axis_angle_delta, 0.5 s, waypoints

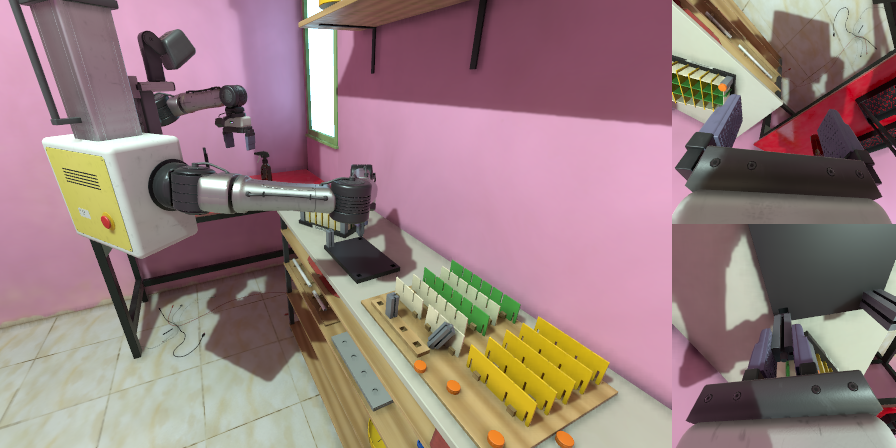R 526 -457 88, 0 0 -100, -81 59 0, 21. L 449 12 336, 0 0 -100, 0 100 0, 94. Base. Camera -442 -883 557, 80 44 -41, 48 -88 -1

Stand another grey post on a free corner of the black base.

right position: 0.0 -0.1 -0.9; rotation: 0.64 0.77 0.01 0.5; gripper: 0.0
left position: 0.0 0.0 0.0
